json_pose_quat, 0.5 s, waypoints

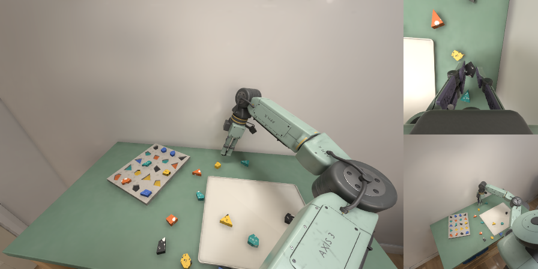R 779 -40 76, 0 23 -97, 100 5 1, 23. Base. Camera 245 10 491, 84 10 -54, 11 -99 0
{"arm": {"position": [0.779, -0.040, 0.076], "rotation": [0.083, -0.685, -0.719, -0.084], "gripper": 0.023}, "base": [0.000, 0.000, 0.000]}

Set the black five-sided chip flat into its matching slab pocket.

{"arm": {"position": [0.721, 0.060, 0.076], "rotation": [0.106, -0.442, -0.889, -0.059], "gripper": 0.017}}
